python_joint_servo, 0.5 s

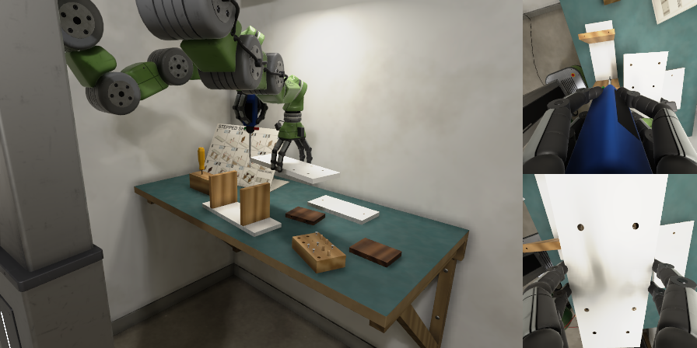R joints -18 60 12 16 33 -106 68, 676 -3 212, 0 0 -100, 96 -28 1, 113, tips 19 -65 147, 18 64 148, -18 64 147, -18 -65 147. L joints -8 27 73 13 118 150 -75, 608 125 361, -2 0 -100, 93 -36 -2, 18, tips 18 17 145, 18 -18 146, -18 -18 146, -18 18 146. Torso joints 788. Base. Camera -273 -617 503, 75 59 -28, 62 -79 0
right.servo_j([-0.318, 1.046, 0.208, 0.284, 0.583, -1.854, 1.190])
right.gripper.move(0.113)
right.move_thumb(0.019, -0.065, 0.147)
right.move_index(0.018, 0.064, 0.148)
right.move_middle(-0.018, 0.064, 0.147)
right.move_ring(-0.018, -0.065, 0.147)
left.servo_j([-0.138, 0.476, 1.274, 0.221, 2.061, 2.620, -1.315])
left.gripper.move(0.018)
left.move_thumb(0.018, 0.017, 0.145)
left.move_index(0.018, -0.018, 0.146)
left.move_middle(-0.018, -0.018, 0.146)
left.move_ring(-0.018, 0.018, 0.146)
torso.move(0.788)
base.move(0.000, 0.000, 0.000)

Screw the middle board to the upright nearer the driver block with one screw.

right.servo_j([-0.530, 0.766, 0.466, 0.379, 0.634, -1.956, 1.405])
right.gripper.move(0.098)
right.move_thumb(0.019, -0.023, 0.147)
right.move_index(0.019, -0.002, 0.139)
right.move_middle(-0.018, -0.008, 0.134)
right.move_ring(-0.017, 0.005, 0.137)
left.servo_j([0.107, 0.385, 1.522, 0.134, 1.886, 2.824, -1.722])
left.gripper.move(0.003)
left.move_thumb(0.016, -0.016, 0.127)
left.move_index(0.022, 0.029, 0.110)
left.move_middle(-0.014, 0.030, 0.111)
left.move_ring(-0.014, -0.030, 0.113)
